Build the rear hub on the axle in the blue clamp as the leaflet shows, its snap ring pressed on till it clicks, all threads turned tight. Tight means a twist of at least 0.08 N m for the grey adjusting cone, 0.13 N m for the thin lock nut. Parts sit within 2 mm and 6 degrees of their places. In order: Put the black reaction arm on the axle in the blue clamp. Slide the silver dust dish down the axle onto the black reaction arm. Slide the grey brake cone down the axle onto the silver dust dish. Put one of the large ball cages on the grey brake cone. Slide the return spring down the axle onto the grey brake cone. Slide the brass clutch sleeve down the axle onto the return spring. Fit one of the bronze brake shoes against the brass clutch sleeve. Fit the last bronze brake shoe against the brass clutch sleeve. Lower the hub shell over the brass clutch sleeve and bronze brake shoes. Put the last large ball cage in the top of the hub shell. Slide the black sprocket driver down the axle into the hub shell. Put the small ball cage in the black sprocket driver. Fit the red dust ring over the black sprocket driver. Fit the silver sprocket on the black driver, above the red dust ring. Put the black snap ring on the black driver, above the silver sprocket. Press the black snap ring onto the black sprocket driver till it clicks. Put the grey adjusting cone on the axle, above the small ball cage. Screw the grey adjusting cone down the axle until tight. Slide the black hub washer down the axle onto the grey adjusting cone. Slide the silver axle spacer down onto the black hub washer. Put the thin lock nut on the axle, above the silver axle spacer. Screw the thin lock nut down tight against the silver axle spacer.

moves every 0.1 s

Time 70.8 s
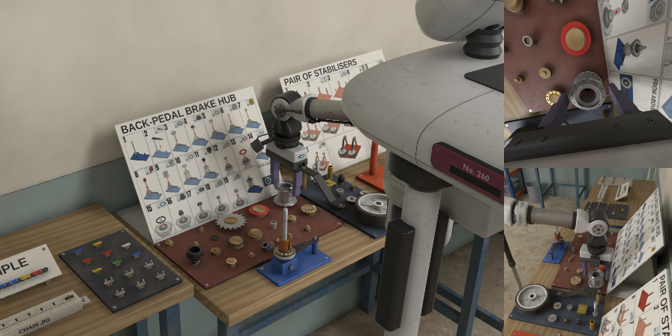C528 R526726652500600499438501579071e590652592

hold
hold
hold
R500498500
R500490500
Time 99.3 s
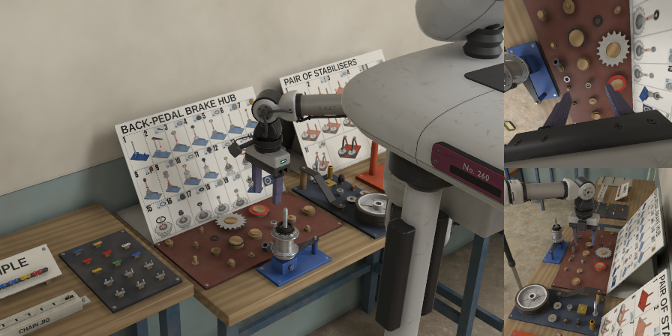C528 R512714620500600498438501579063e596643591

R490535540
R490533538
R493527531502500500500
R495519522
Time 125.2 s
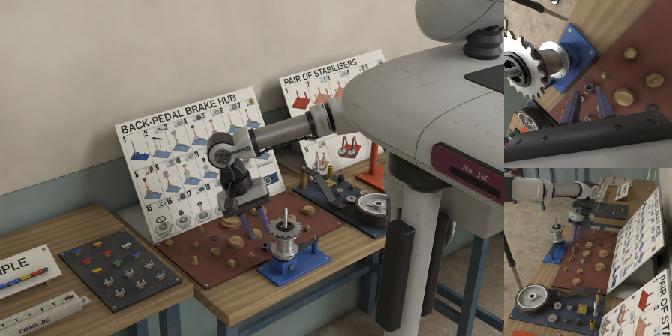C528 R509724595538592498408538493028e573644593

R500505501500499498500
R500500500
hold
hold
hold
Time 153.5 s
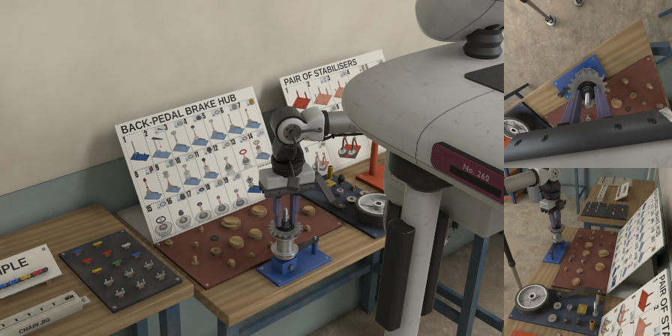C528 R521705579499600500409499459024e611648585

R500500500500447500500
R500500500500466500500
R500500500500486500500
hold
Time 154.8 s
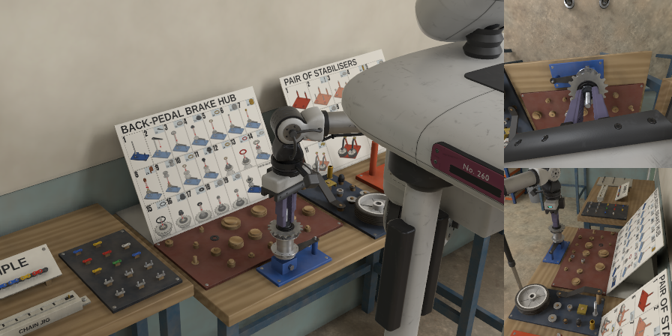C528 R521705579499600500425499434016e611648585

R500500499500554500500
R500500499500556500500e499498500
R500500499500556500500
R500500499499557500500
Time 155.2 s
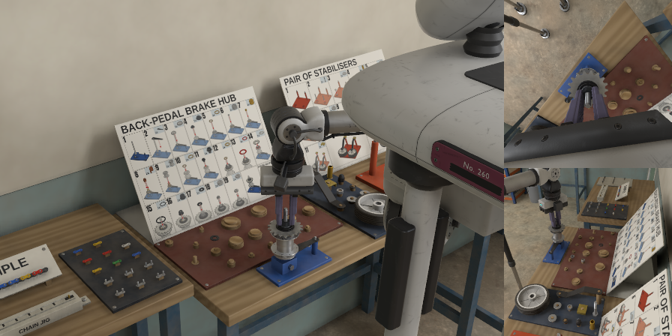C528 R521705579499600500400499507016e611647585

R500500499499557500500
R500500499500557500500
R500500499500556500500
R500500499499556500500
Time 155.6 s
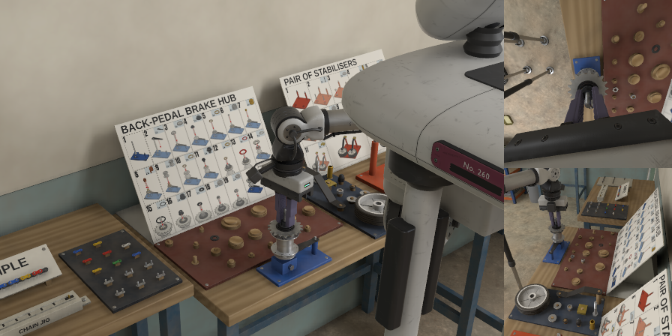C528 R521705579499600500429499570016e611644585

R500500499499557500500
R500500499500557500500
R500500500500556500500
R500500500499556500500
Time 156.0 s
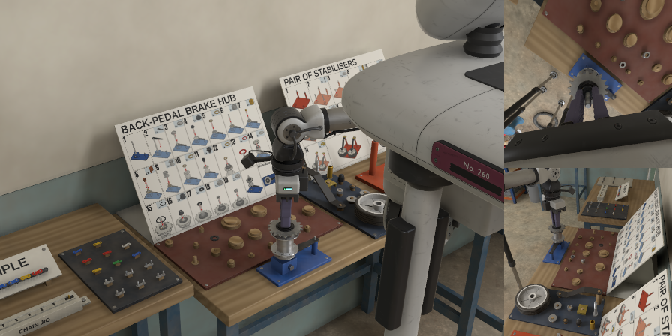C528 R521705579499600500501500600016e611641585

R500500500499557500500
R500500500500557499500
R500500500500556499500e499493499
R500500500500556500500
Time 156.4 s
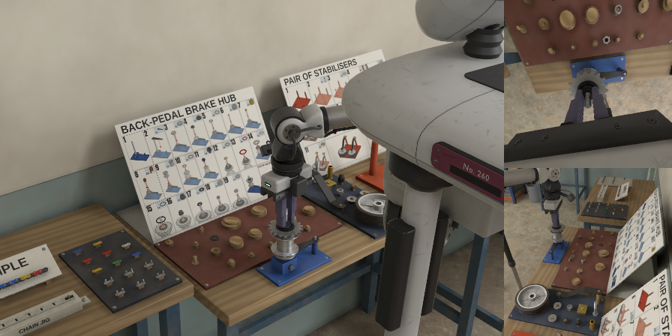C528 R521705579499600500573501568016e611637584

R500500500500556500500
R500500500500556500500
R500500500500557500500
R500500500500557500500e498492499
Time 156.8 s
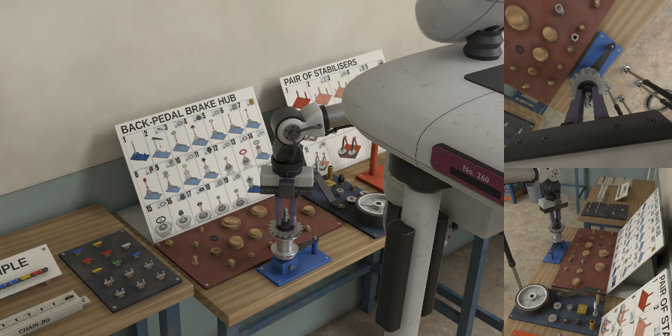C528 R521705579499600500600501494016e610633583

R500500500500556500500
R500500500500556500500
R500500500500556500500
R500500500500553500500
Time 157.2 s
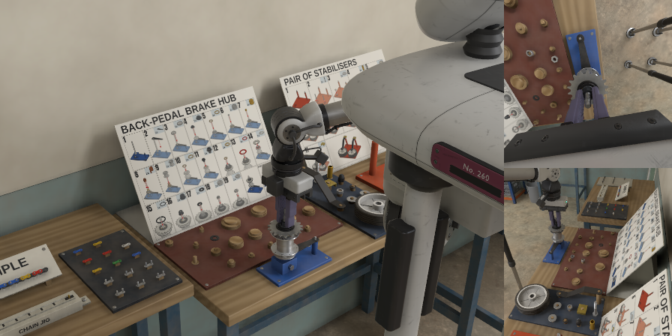C528 R521705579499600500558500418016e610629583

R500500500500534500500
hold
R500500500500502500500
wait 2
R500500500500500500510
R500500500500500500508
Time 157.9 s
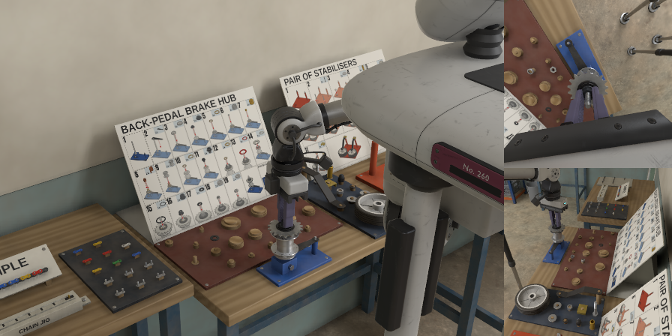C528 R521705579499600500540500408016e609627582

hold
hold
hold
hold
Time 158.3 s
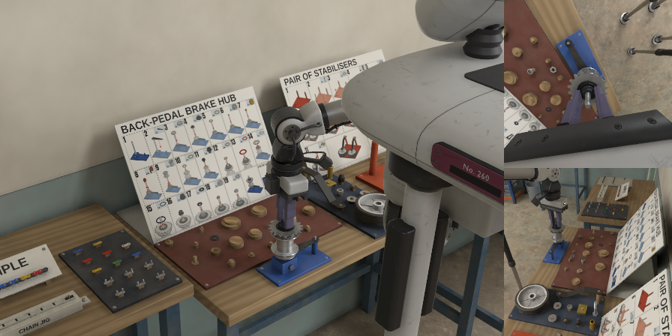C528 R521705579499600500540500408024e609627582

R500500500500496500500
R500500500500478500500
R500500500500457500500
R500500500500446500500e503514503
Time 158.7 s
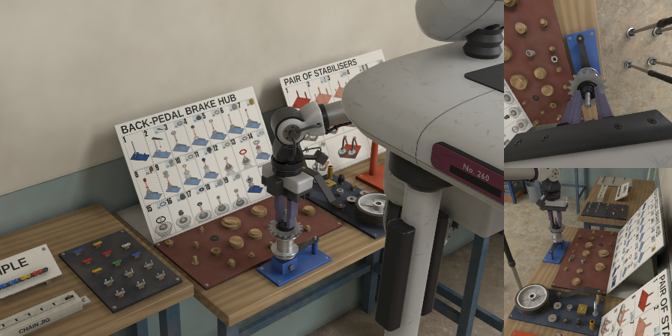C528 R521705579499600500573500431024e609628582

R500500500500444500500
R500500500500444500500
R500500500500444500500
R500500500500444500500
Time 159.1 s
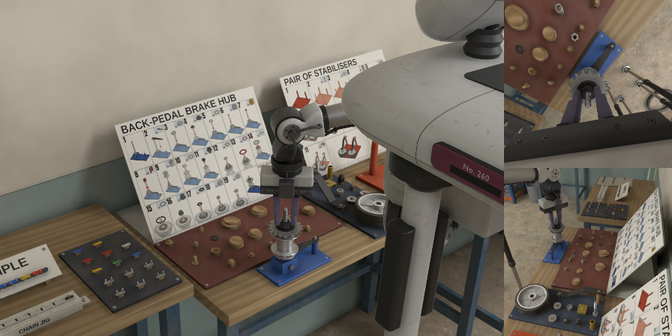C528 R521705579499600500600501504024e610633583

R500500500500444500500
R500500500500444500500e501513502
R500500500500443500500
R500501500500443500500
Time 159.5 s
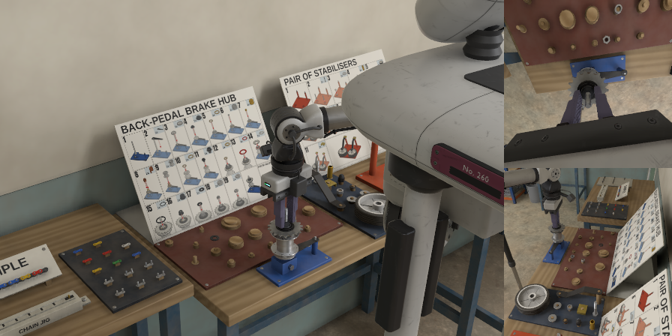C528 R521705579500600500566501575024e611638584

R500500500500444500500
R500500500500444500500
R500500500500444501500
R500500500500444501500
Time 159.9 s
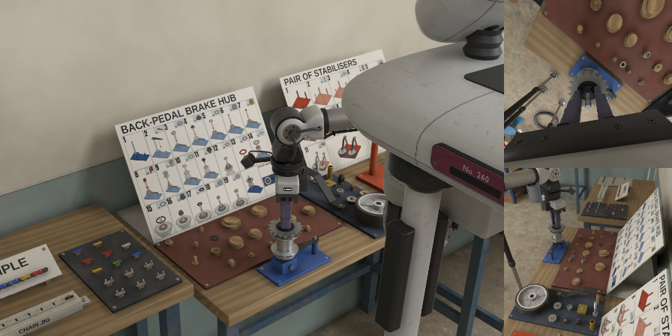C528 R521705579499600500502500600024e611641585

R500500500500444500500
R500500500500443500500
R500500500500443500500
R500500500500444500500e501509501
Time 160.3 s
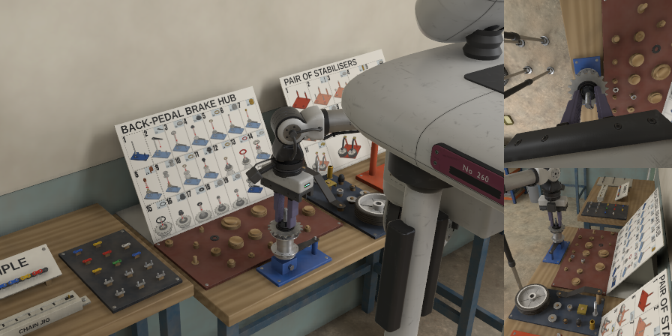C528 R522705579499600500422500563024e611644585

R500500500500444500500
R500501500500444500500
R500500500500444500500
R500500499500444500500
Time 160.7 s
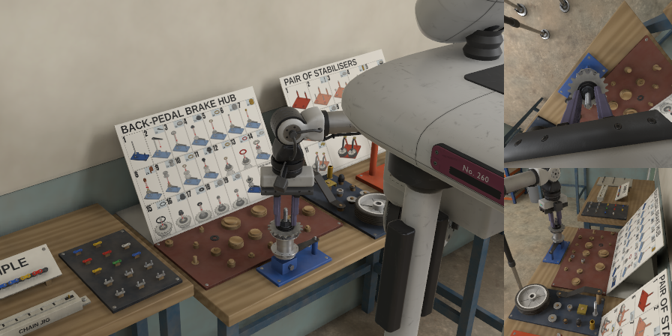C528 R522705579499600500400499498024e611647585

R499500500500444500500
R500500500500443500500
R500500500500447500500
R500500500500466500500
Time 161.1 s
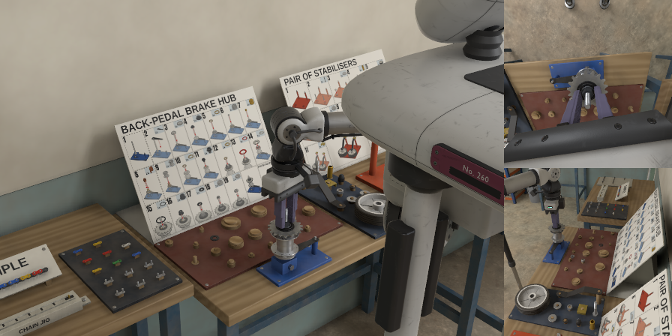C528 R521705579499600500437499423024e611648585

R500500500500487500500
hold
R500500500500500500486
hold
hold
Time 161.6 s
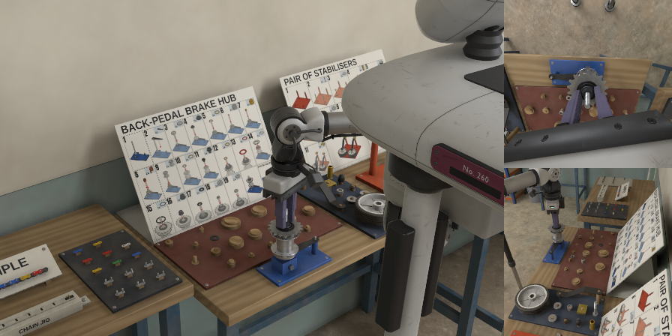C528 R521705579499600500441499420024e611649585

hold
hold
hold
R500500499500504500500e501503500
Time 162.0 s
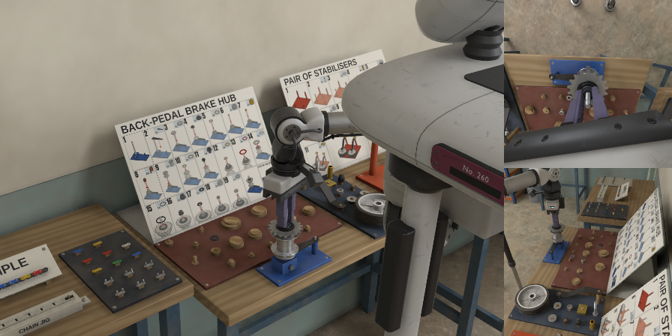C528 R522705579499600500440499420016e611649585

R500500499500522500500e501501500
R500500499500542500500
R500500499500553500500
R500500499500555500500
